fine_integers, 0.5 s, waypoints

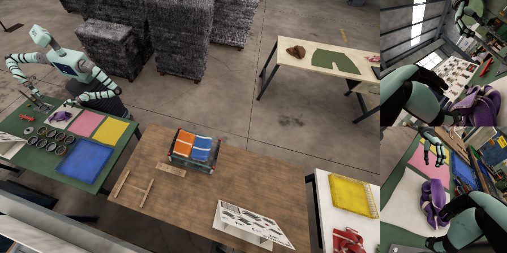R 348 -195 982, 0 0 -100, 45 89 0, 40, tips 13 13 104, 17 66 105, 3 66 105. L 350 62 916, 48 -50 -73, -49 53 -69, 40, tips 12 -13 104, 17 -66 105, 4 -66 105. Base. Camera 962 1454 2125, -52 -13 -85, -28 96 2
34760,-19511,98203,7200,30550,18,3974,1269,1319,10434,1750,6551,10502,330,6556,10535,34992,6150,91641,-9839,24965,-9908,3989,1243,-1310,10421,1734,-6566,10527,369,-6553,10501,0,0,0

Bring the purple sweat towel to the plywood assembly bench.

34795,-19540,98181,7199,30551,15,4000,1281,1292,10434,1746,6559,10499,334,6563,10531,36091,4637,87801,-10051,22317,-12285,4003,1252,-1286,10422,1731,-6582,10529,366,-6526,10528,0,1,0
